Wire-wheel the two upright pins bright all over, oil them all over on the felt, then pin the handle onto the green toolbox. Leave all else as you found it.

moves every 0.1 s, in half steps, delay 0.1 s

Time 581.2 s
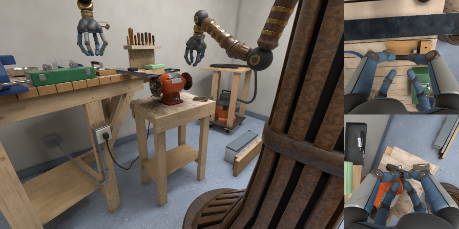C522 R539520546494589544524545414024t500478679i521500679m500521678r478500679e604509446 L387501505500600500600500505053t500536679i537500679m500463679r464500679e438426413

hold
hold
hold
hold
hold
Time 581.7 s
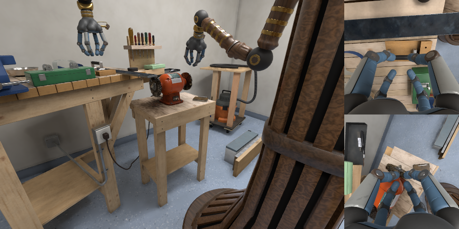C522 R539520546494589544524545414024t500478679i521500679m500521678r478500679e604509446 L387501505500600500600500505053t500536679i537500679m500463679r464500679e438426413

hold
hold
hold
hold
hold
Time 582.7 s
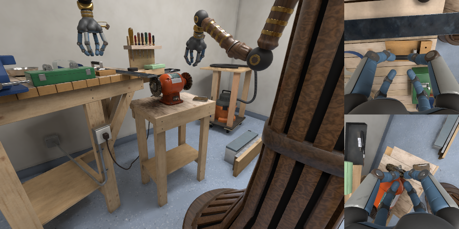C522 R539520546494589544524545414024t500478679i521500679m500521678r478500679e604509446 L387501505500600500600500505053t500536679i537500679m500463679r464500679e438426413

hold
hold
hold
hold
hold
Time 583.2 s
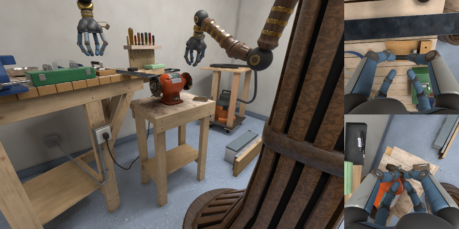C522 R539520546494589544524545414024t500478679i521500679m500521678r478500679e604509446 L387501505500600500600500505053t500536679i537500679m500463679r464500679e438426413

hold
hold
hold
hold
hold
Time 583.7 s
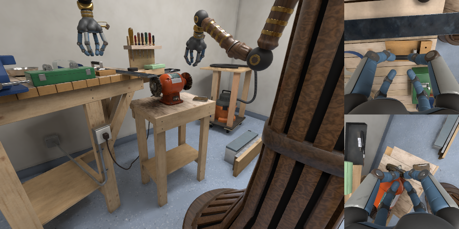C522 R539520546494589544524545414024t500478679i521500679m500521678r478500679e604509446 L387501505500600500600500505053t500536679i537500679m500463679r464500679e438426413

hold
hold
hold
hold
R481496476500514513500i499500499r501500500 L513490482500510500500t500498500i499500500r501500500
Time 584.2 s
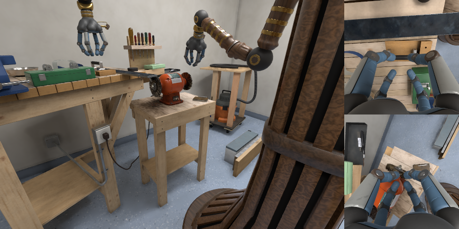C522 R539520546494589544524545414024t500478679i521500679m500521678r478500679e604509446 L387501505500600500600500505053t500536679i537500679m500463679r464500679e438426413

R455494451499530526500t500504500i495500500m500496500r504500500 L521484466500520500500t500493500i493500500m500506500r506500500
R439496433496544536500 L528480448500528500500t500488500i488500500m500511500r512500500
R433498422493552542500t500505500r505500500 L536478439500536500500t500487500i488500500m500511500r512500500e466526429
R433502422492556546500t500505500i494501500m500496500r505500500 L539478436500540500500t500492500i488500500m500512500r512500500e469522429
R439504427490556549500t500504500i494501500m500496500r505500500 L539478436498540499500t500494500i494500500m500505500r506500500e475516434
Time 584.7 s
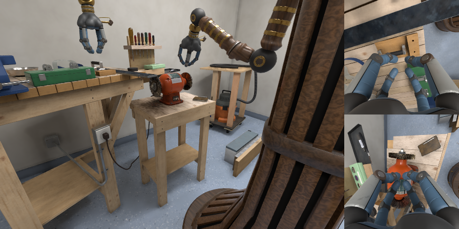C522 R524519530484587546478542412016t500483679i517499679m500518678r482500679e604510440 L394497493499600500598501480031t500524679i526500679m500473679r474500679e430433397

R448510435486558551500t500505500i494500500m500496500r505500500 L540480437498540496500i495500500m500505500r505500500e479512438
R454516440482560553500t500505500i494500499m500495500r505500500 L542482436497542497500t500497498i496500498m500503498r503500498
R460522445479560553500t500505500i494500499m500495500r505500500 L541484433498544499500t500499500i498500500m500503500r501500500
R469526450476560556500t500505500i494500499m500495500r506500500 L544486430498546499500r501500500
R479530456475562557500t500506499m500494499r507500499 L545488428498548499500e480490431
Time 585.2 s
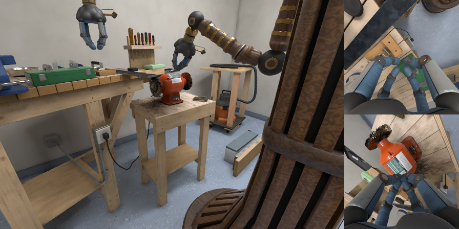C522 R509524513468583546421504439006t500488680i511501680m500513680r488500680e610511430 L404492475499600500582501443021t500519678i519500679m500479678r480500678e424439375

R490536465470560556500m500493499 L545490428498548499500m500501500e477476428
R501544474466558558500t500506497i492499496m500493497r508500496 L544492427497546497500e483480430
R511550483465558557500t500507496i490499495m500491495r510500495 L545498428497546497500e484472429
R521554491462558557500 L545500428498546499500e487472429
R531558500459556557500 L547502427498548496500e496492434
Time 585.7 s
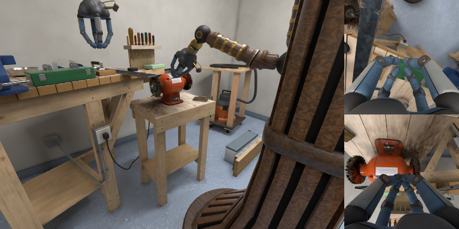C522 R507535505452575545415447498003t500489680i511501681m500512681r489500681e622512416 L416491455498600500549501413020t500520679i520500679m500480679r480500679e419435354

R542566509458552556500 L545504428498548496500e502504436
R553570518455550556500i491500495r509500495 L542508428498546499500e505504436
R563576528453550555500 L544510427498546499500e508502436
R574582537451548555500 L545512428498546499500e510504435
R578582541452544551500t500506497 L543514434498544499500e511504441
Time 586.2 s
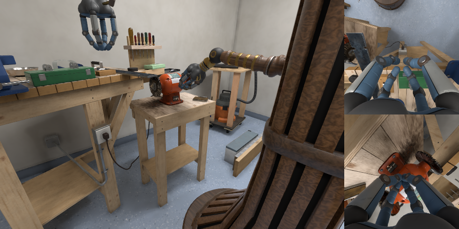C522 R519554509436564543466427560003t500490680i510501681m500512680r489501681e631509400 L428494435499600501506501400020t500520679i520500679m500480679r481500679e420435333

R570568538461534540500i492500496m500492496r508500496 L534512448498534499500e509500455
R549548531472522526500 L523508464498524499500
R519530521487510512500r508501496 L511504483
R493520515t500505496i492501495r508501495
R477522515
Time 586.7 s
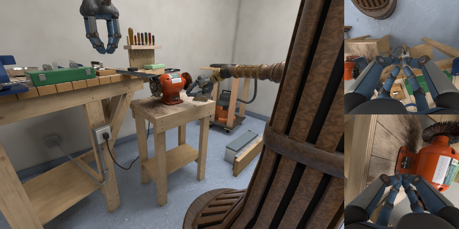C522 R531569517429557542501442582003t500490680i510501681m500512681r489501681e632508399 L434496425500600500482500402020t500520679i520500679m500480679r481500679e422435321

R469526518t500505497m499493496
R468526520i493501496
R470526519r507501496
R472522518t500505497i493500496
R472518511
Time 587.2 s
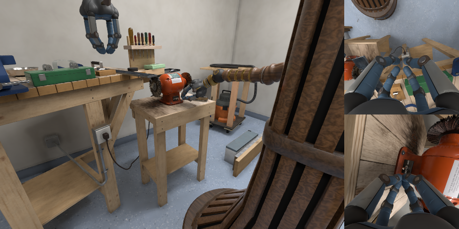C522 R522576523429557542501442581003t500490680i510501680m499513680r489501680e627510407 L434496425500600500483500402020t500520679i520500679m500480679r481500679e422435322

R479510500r507500496
R487502494i493501496m500493496
R488500490
R486500488t500504497
R489500488t500506497i492499496m501491495r510500495
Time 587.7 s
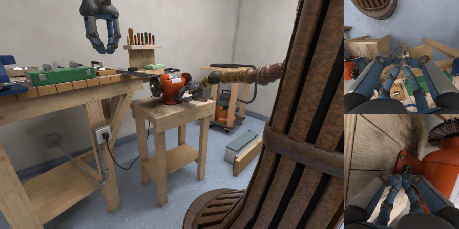C522 R516578523430557542501442581004t500490679i508502679m498513680r488501680e625511411 L434496425500600500483500402020t500520679i520500679m500480679r481500679e422435322

R493500489t500518489i475499484m501473482r528499482
R504496493t500529480i460499468m501458467r542500466
R518490489t500533475i455499460m501453459r547499458
R541480482r546499459
R552476479i456498461
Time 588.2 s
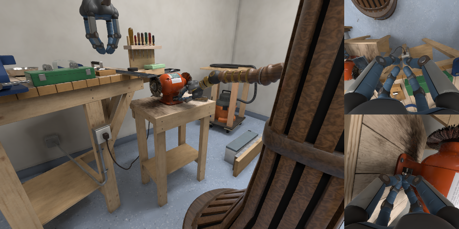C522 R517577519430558542501442581000t500492678i507502678m498512679r491501679e626511409 L434496425500600500483500402020t500520679i520500679m500480679r481500679e422435322

R545480481m502454461
R529486488t500531476i457499462m501455461r545500461
R514492496t500526482i464499471m501462470r538500470
Rt500520486i471500479m500469478r531501478
Rt500514491i480500486m500478485r522501485
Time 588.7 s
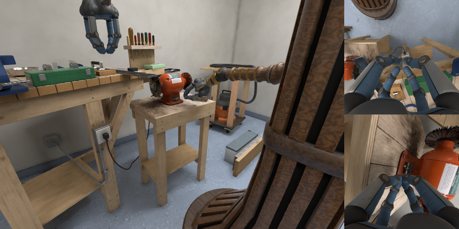C522 R525573516430558542501442581001t500491678i507502678m498512679r491501679e630509401 L434496425500600500483500402020t500520679i520500679m500480679r481500679e422435322

Rt500508495i489501493m499487492r513501492
Rt500502498i497500498m499495497r505500497
Rt500502498r505500497
hold
Ri496499497m499494496 L502498501
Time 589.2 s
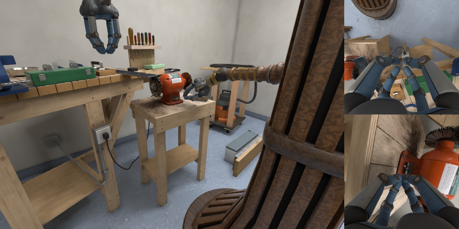C522 R525573516430557542501442581005t500489679i509502679m498514680r489501680e631509401 L434496425500600500483500402020t500520679i520500679m500480679r481500679e422435322

hold
Rt500503498
Ri496500498r506500497
hold
Rt500497500i504500501m499502500r499500500
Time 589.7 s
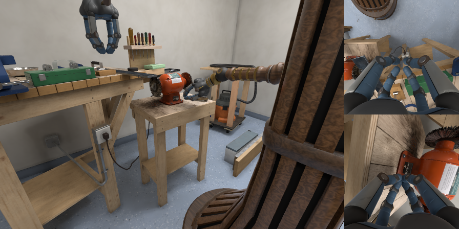C522 R525573516430557542501442581006t500489679i509502679m498514679r489500680e631509401 L434496425500600500483500402020t500520679i520500679m500480679r481500679e422435322

Rt500500499i501500501m499498500r501500500
Rr501500499
Rt500501500i498500500m499497499r502500499
Ri498499500m499496499
Ri498499499
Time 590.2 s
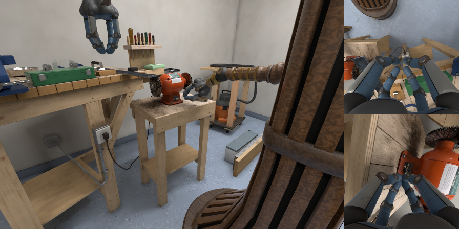C522 R525573516430557542501442581008t500487679i510502680m497514680r488500680e631509401 L434496425500600500483500402020t500520679i520500679m500480679r481500679e422435322

Rt500496499i498500499r503501499
Rt500497499i499500498m499499498r501501498
Rt500500498i495500497m499496496r504501496
Rt500508496i488500493m499489492r511501492
Rt500520488i472501480m499472480r528502480
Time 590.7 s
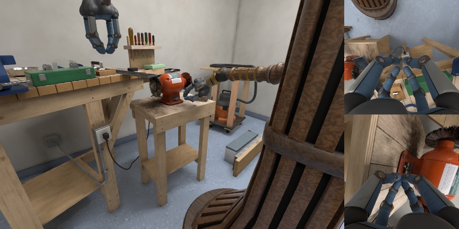C522 R525573516430557542501442581009t500485678i509501678m497513679r488499679e631509401 L434496425500600500483500402020t500520679i520500679m500480679r481500679e422435322

Rt500527481i462501468m500462468r538502468
Rt500520487i471500477m500470477r530501477
Rt500513492i480499485m501478485r521501485
Rt500506496i488499492m501487492r513500492
Rt500500499i497499497m502496497r504500497
